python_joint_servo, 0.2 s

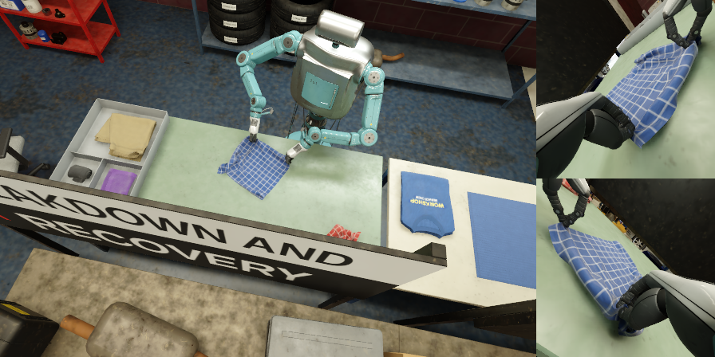R joints 30 53 -55 113 18 -49 47, 467 -217 36, 14 4 -99, 95 28 15, 0, tips 13 47 121, 22 55 125, 4 55 124. L joints 45 26 -70 102 12 -60 50, 485 34 37, 13 -6 -99, -90 41 -15, 0, tips 16 -49 121, 22 -56 126, 4 -49 122. Torso joints 355. Base. Camera 1387 331 1585, -42 -20 -89, -51 86 5
right.servo_j([0.530, 0.924, -0.954, 1.980, 0.319, -0.857, 0.827])
right.gripper.move(0.000)
right.move_thumb(0.013, 0.047, 0.121)
right.move_index(0.022, 0.055, 0.125)
right.move_middle(0.004, 0.055, 0.124)
left.servo_j([0.782, 0.458, -1.221, 1.775, 0.216, -1.044, 0.881])
left.gripper.move(0.000)
left.move_thumb(0.016, -0.049, 0.121)
left.move_index(0.022, -0.056, 0.126)
left.move_middle(0.004, -0.049, 0.122)
torso.move(0.355)
base.move(0.000, 0.000, 0.000)

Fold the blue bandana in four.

right.servo_j([0.525, 0.936, -0.981, 2.003, 0.309, -0.875, 0.852])
right.move_thumb(0.020, 0.071, 0.107)
right.move_index(0.019, 0.033, 0.114)
right.move_middle(0.005, 0.044, 0.119)
left.servo_j([0.767, 0.465, -1.230, 1.798, 0.220, -1.070, 0.886])
left.move_thumb(0.020, -0.072, 0.107)
left.move_index(0.019, -0.032, 0.114)
left.move_middle(0.005, -0.044, 0.120)
torso.move(0.356)
